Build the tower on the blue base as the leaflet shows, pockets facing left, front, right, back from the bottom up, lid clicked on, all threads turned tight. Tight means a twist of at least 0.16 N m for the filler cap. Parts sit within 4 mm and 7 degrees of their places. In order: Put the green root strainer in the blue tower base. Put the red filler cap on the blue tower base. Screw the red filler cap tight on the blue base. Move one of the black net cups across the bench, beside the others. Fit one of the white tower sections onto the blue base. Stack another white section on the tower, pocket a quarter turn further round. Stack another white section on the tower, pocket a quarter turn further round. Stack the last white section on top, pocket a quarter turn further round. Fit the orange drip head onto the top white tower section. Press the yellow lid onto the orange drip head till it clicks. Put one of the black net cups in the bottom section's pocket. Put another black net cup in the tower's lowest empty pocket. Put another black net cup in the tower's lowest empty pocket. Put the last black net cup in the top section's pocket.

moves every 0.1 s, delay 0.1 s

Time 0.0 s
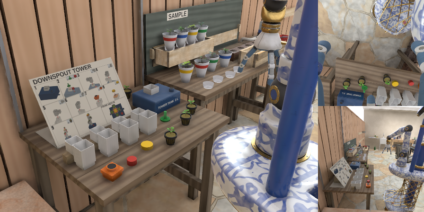C526 R593593503501600499412500452142t500418647i571541647m429541647e588495430

hold
R500497500
R500490500e500491500
R500482500e500482500
R500477500e500477501
R500479500e500478501
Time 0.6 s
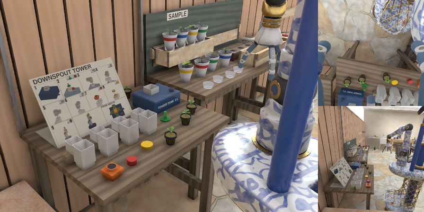C526 R593587503501600500412500452142t500418647i571541647m429541647e588491430

R500484500e500481502
R500492500e500490502
hold
hold
hold
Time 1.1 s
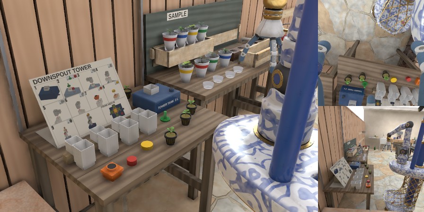C526 R593582503501600499412500452142t500418647i571541647m429541647e588484430

hold
B502500500
B507498500
B514496500
B521493500
B528492500
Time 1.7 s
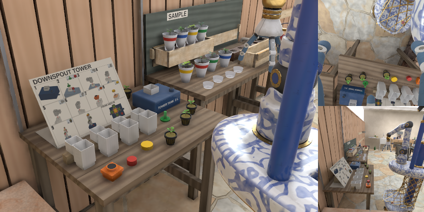C526 R593582506501600500412500452142t500418647i571541647m429541647e587484433

B534490500
B539489500
B543487500
B546486500
B548486500
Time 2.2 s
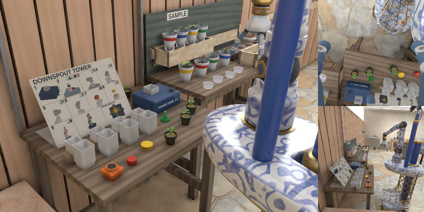C526 R588582524501600499412500452142t500418647i571541647m429541647e583484451

B548486500
B547486500
B545487500
B542488500
B538489500
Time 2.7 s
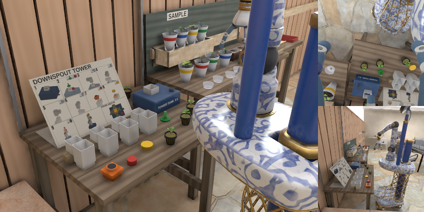C526 R583582549501600499412500452142t500418647i571541647m429541647e577484476

B532491500
B525493500
B518495500
B511496500
hold
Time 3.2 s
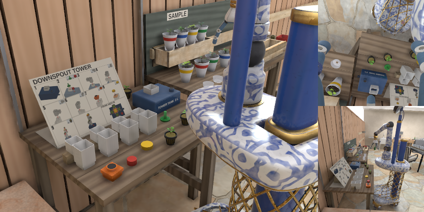C526 R579582565501600499412500452142t500418647i571541647m429541647e574484492

hold
hold
hold
hold
hold
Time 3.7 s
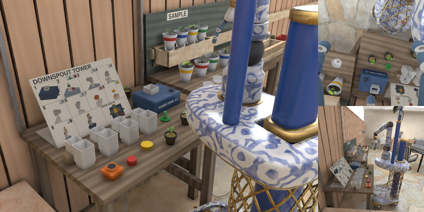C526 R579582566501600499412500452142t500418647i571541647m429541647e574484493

R495504500500498500500t500501500i499500500m501500500
R489510500500496500500t500507500i494497500m506497500
R479520500500493500500t500512500i490494500m510494500
R470528500500490500500t500511500i491494500m509494500
R463535500500488500500t500509499i491495499m509495499
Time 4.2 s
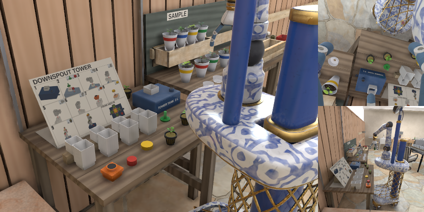C526 R575586566501600499415500447134t500425647i565538647m435538647e573484495

R459538501500486501500t500506500i491495500m509495500
R457540500500486501500t500505500i490495500m510495500
R457540500501486501500t500505500i490494500m510494500
R459540500501486501500t500507500i490494500m510494500
R460539501501486501500t500508500i490494500m510494500
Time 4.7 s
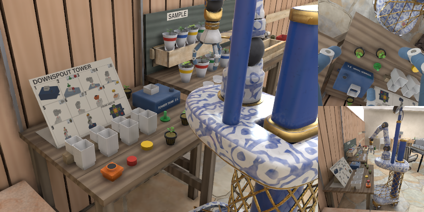C526 R554606567501600499430500428104t500437647i550529647m450529647e565486511

R460539501501486501500t500508500i490494500m510494500
R460539500500487501500t500508500i490494500m510494500
R462539500500487501500t500508500i490494500m510494500
R463538501501487501500t500509500i489494500m511494500
R464538501501488501500t500511500i489494500m511494500
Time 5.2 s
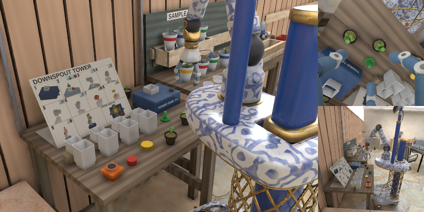C526 R533627568501600499450500414073t500449647i536521647m464521647e552495529

R465538501501489501500t500512500i489494500m511494500
R467538501501489501500t500512500i495497500m505497500
R469538501500489501500t500512500i495497500m505497500
R473538500500491500500t500512500
R478536500501493500500t500507497i488493495m512493495
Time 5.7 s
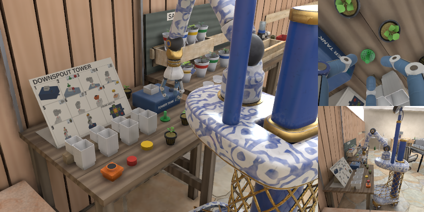C526 R516647569500600499469499405043t500466647i524514647m476514647e536510542

R486528500501495501500t500502500i499499500m501499500
R493518501t500503499i498498499m503498499
R498509501t500512497i490494495m510494495
Rt500500501i503502501m497502501
Rt500498502
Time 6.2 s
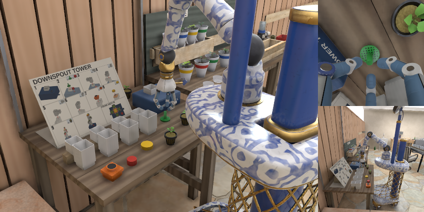C526 R509659569500600500476500403024t500477645i516509645m484509645e528521547

Rt500495502
R501501500t500502500i500500501m500500501
R500507500t500505500i496498500m504498500
R499513501
R499516502t500504500i496498500m504498500
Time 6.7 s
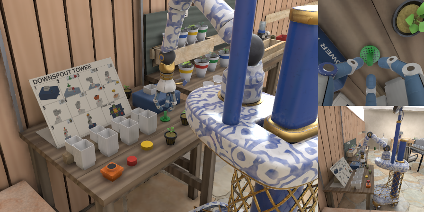C526 R509661569500600500476500403027t500478646i519511646m481511646e528521548

R499515501t500505500i496498500m504498500
R500510500t500505500i496498500m504498500
R500505500t500505500i496498500m504497500
Rt500505500i496497500m504497500
R500500500t500505500i496497500m504497500
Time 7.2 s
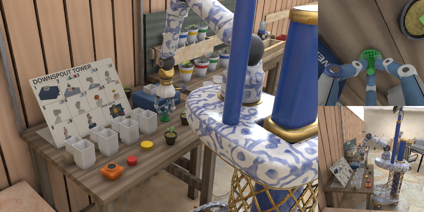C526 R509667570500600500476500403014t500485647i513508646m487508646e526527550

Rt500501500i500499500m501499500
Rt500505497i494496496m507496496
Rt500510494i488493492m513493492
Rt500513492i484491489m516491489
Rt500512493i484492490
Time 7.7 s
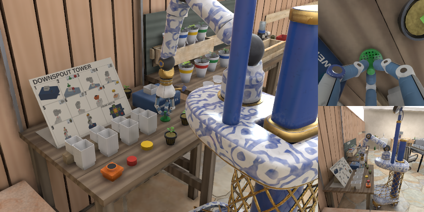C526 R509667570500600500476500403009t500487646i511506646m489506646e526527550

R500499500i485492491
R500494500t500511494
R500486500
R500472502
R498461504e512471484
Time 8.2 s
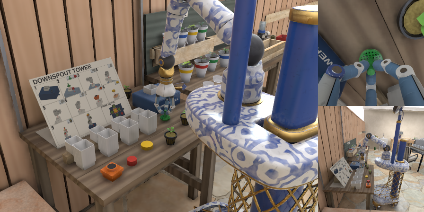C526 R509664570500600500476500403008t500488646i511506646m490506646e527525549

R495452512e515469482
R490450520
R486453531
R483460539
R480469545
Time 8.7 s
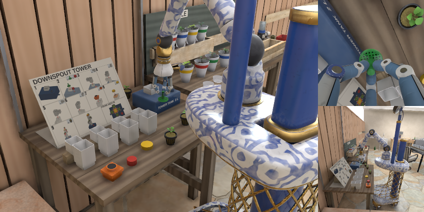C526 R505641578500600500476500403008t500488646i511506646m490506646e534511542

R478476548
R477484550
R478491548
R482504540
R486515531
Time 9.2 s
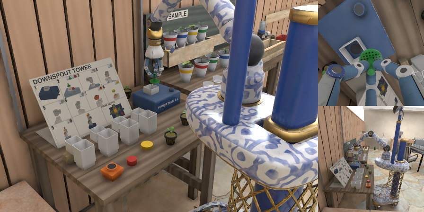C526 R495630603501600499476500403008t500488646i511506646m490506646e534519550

R492519518i485493491m514490491
R496516507
R499509500
hold
hold
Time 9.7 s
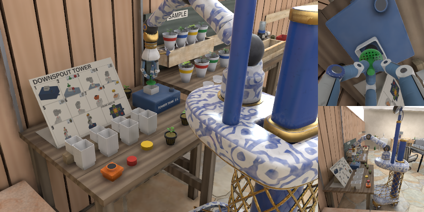C526 R491637611500600500476500403008t500488646i510506646m489506646e531530556

hold
R501504500
R501509500500500501500
R501514500
R501516500e495509503
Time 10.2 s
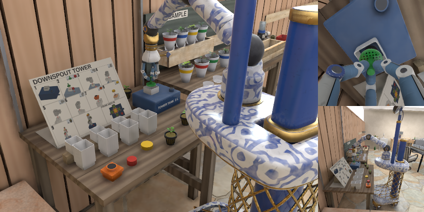C526 R492639611499600500476500403008t500488646i510506646m489506646e531530556

R500517500
R500517500
R500514500
R500511500
R500506499
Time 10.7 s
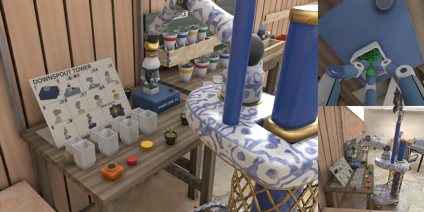C526 R492648611499600500476500403008t500488646i510506646m489506646e529535558

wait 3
R500500500t500506497i493496496m508495496
R500499500t500501500i499500500m501500500
Rt500499500i501501500m499500500
Rt500498500i501501500m499501500
Rt500498499i501501499m498501499
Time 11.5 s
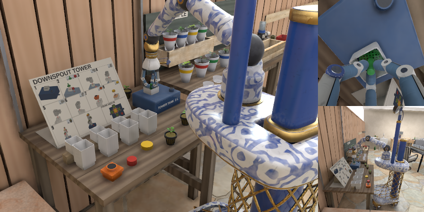C526 R492648611499600500476500403011t500486646i512507646m488507647e529536558

Rt500498500i502501500
Rt500492500i508504500m492505500
R500499500t500486501i513507501m488507501
R500496500t500482501i516509501m484509501
R500493500t500481500i517510500m483510500
R501489500t500483500i516509500m487508500
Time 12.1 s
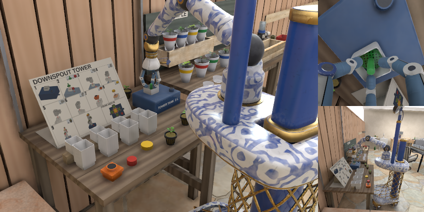C526 R491648611499600500476500403037t500473646i522513646m477513647e529535558

R501484498t500490500i510506500
R501474488500501500500t500497500i504502500
R502467474
R504471457500502500500
R505480445499503499500
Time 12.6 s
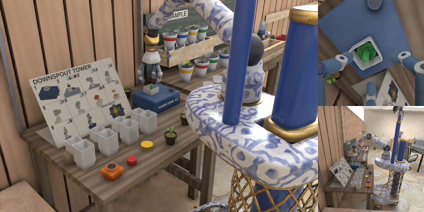C526 R492637606499600501475500403068t500457647i537521646m464521647e531525553

R506489438499504499500
R506494436499504499500e499470465
R505499435499504499500e497475466
R503502435499504499500e496480468
R501505436499504500500e495485469
